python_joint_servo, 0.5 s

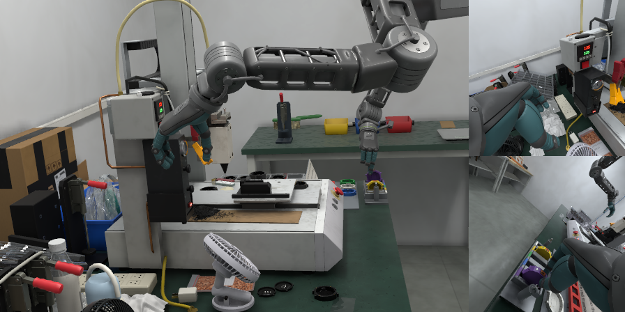R joints 46 50 -115 69 -30 43 31, 283 -297 73, 4 14 -99, -45 89 11, 2, tips 15 35 125, 16 58 126, 7 45 67, -10 41 59. L joints -40 30 63 94 78 -66 -17, 230 690 367, 16 -29 -94, -88 -48 0, 60, tips 15 -9 125, 21 -84 125, 5 -84 125, -13 -85 122. Torso joints 621. Base. Camera -522 1489 629, 60 -76 -24, -79 -61 -7
right.servo_j([0.799, 0.867, -1.999, 1.197, -0.531, 0.746, 0.546])
right.gripper.move(0.002)
right.move_thumb(0.015, 0.035, 0.125)
right.move_index(0.016, 0.058, 0.126)
right.move_middle(0.007, 0.045, 0.067)
right.move_ring(-0.010, 0.041, 0.059)
left.servo_j([-0.695, 0.527, 1.102, 1.645, 1.354, -1.158, -0.300])
left.gripper.move(0.060)
left.move_thumb(0.015, -0.009, 0.125)
left.move_index(0.021, -0.084, 0.125)
left.move_middle(0.005, -0.084, 0.125)
left.move_ring(-0.013, -0.085, 0.122)
torso.move(0.621)
base.move(0.000, 0.000, 0.000)

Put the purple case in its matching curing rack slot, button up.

right.servo_j([0.712, 0.884, -1.914, 1.178, -0.480, 0.723, 0.386])
right.gripper.move(0.000)
right.move_thumb(0.015, 0.043, 0.123)
right.move_index(0.017, 0.050, 0.124)
right.move_middle(0.006, 0.045, 0.066)
